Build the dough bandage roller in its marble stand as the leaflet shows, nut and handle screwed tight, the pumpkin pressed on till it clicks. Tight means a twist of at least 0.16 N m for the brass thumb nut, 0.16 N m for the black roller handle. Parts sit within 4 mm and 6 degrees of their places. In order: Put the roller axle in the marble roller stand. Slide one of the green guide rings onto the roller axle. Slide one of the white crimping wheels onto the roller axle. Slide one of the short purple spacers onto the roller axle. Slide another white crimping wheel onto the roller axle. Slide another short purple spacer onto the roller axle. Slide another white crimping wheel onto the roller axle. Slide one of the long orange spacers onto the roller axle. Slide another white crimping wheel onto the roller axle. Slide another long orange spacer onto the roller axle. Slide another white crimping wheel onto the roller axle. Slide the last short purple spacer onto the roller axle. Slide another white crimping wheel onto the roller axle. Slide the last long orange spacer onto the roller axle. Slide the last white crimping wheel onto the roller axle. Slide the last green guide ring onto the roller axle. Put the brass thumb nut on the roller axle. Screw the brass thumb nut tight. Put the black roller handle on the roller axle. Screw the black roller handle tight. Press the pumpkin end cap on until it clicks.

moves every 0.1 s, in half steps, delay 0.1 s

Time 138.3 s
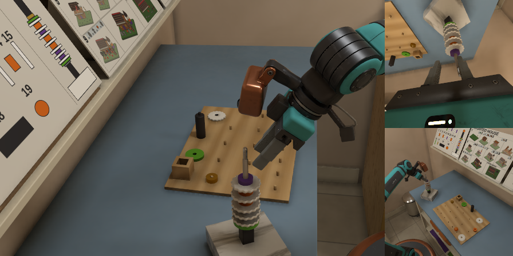C532 R521627435443582510483500401040

R546526631
R541534631
R539536632
R537540631
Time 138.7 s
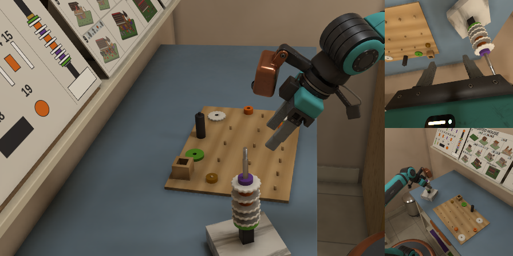C532 R529631456444582509484500401065

R537540631
R534540627
R534538624
R533538621
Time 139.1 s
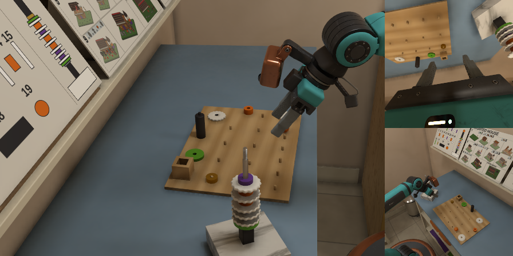C532 R534637478443582509484499401065

R532538619
R532536619
R532538619
R531538621
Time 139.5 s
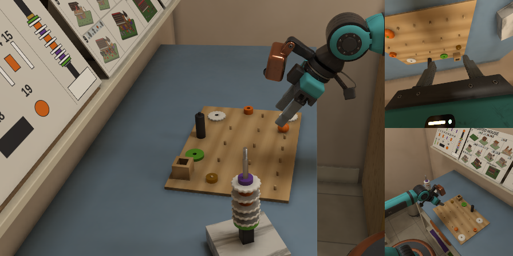C532 R539644498443582509484499401065

R531538621
R532538623
R533540626
R533542630
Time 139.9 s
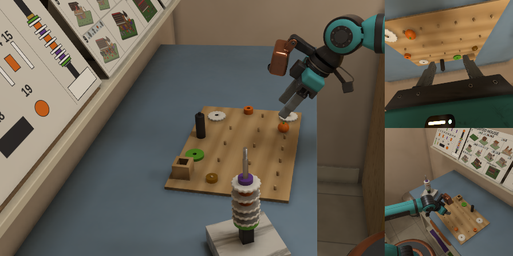C532 R544650518443582509484499401065

R534546631
R534548631
R535554630
R531558621
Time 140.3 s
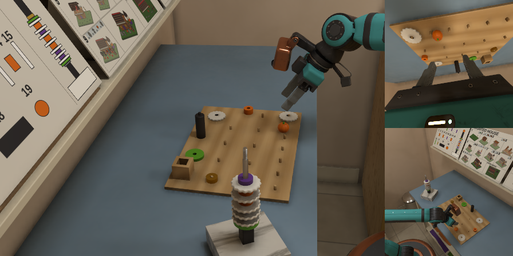C532 R550658539443582509484499401065

R528562602
R522562579
R514558549
R507548524
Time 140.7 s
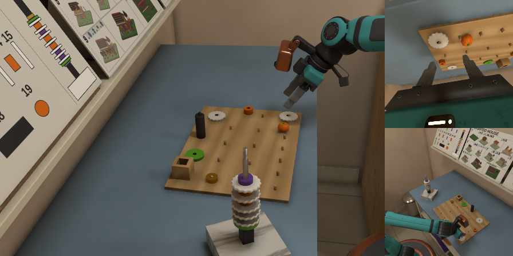C532 R554668557443582509484499401065

hold
R502512501
hold
hold
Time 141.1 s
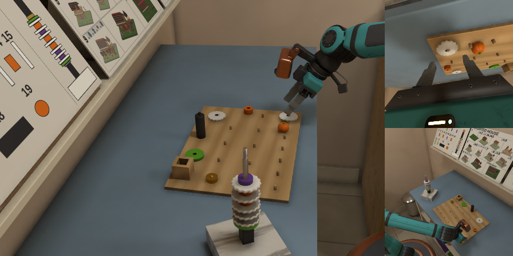C532 R555674560443582509483500401065

hold
R501506498
R501514498
R502524497
R501528498
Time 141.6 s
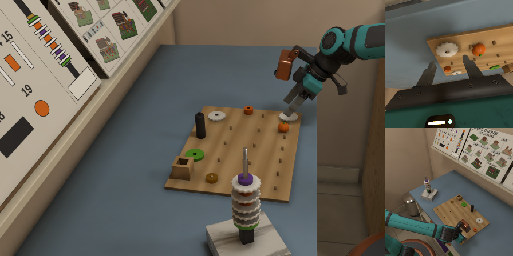C532 R555675560443582510483500401065

R501530498
R501526498
R503518499
hold
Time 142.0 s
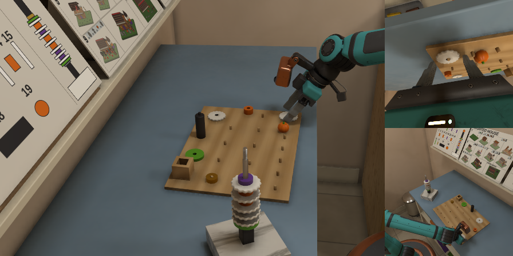C532 R555680560443582509483500401065

hold
R501498498500500500460
R501498498500500500460
R501498498500500500460
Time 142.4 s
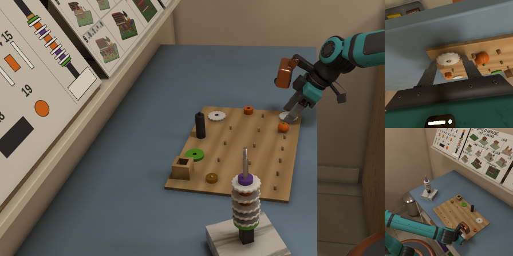C532 R555681560443582510483500401053

R503498499500500500490
R503496499500500500490
R503496499500500500490
hold
R500498500
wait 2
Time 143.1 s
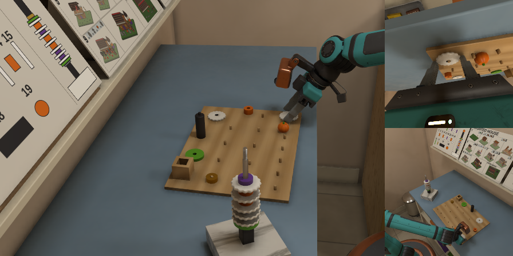C532 R555681560444582509483500401053

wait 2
R503476499
R501452494
R493426471
R482414442
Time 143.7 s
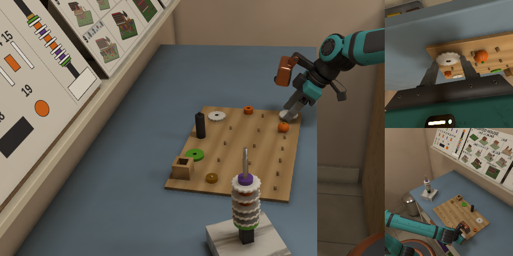C532 R555678560444582509483500401053

R473414414
R466416396
R463424385
R462428383
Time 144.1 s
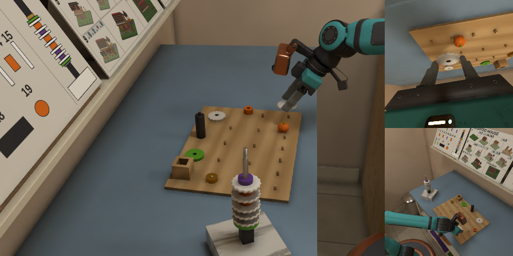C532 R551665548444582510483500401053

R461432382
R462432380
R460434379
R461434377
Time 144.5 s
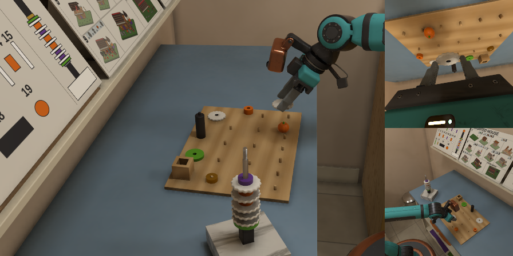C532 R544653529444582510483501401053

R460436379
R460436379
R460434379
R458434378
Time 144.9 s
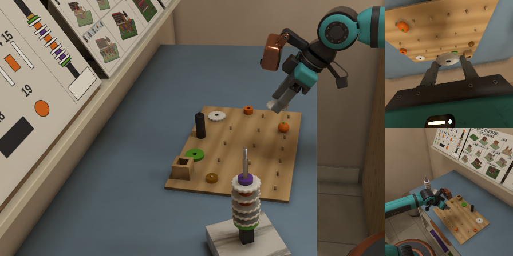C532 R538643509444582511483501402053

R461436377
R458436378
R461436377
R458436378
